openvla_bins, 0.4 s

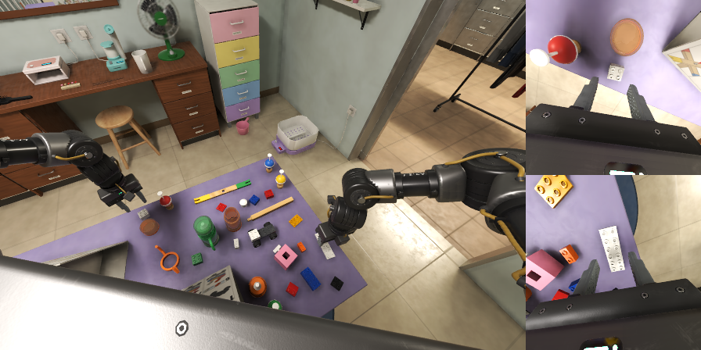R 225 224 702, 0 60 80, 95 -24 18, 50. L -470 107 752, 1 61 79, -76 52 -39, 50. Base. Camera 751, 0 -60 -80

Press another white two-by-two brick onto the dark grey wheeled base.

128 128 128 128 128 128 116 126 139 141 128 128 129 117 128 128 128
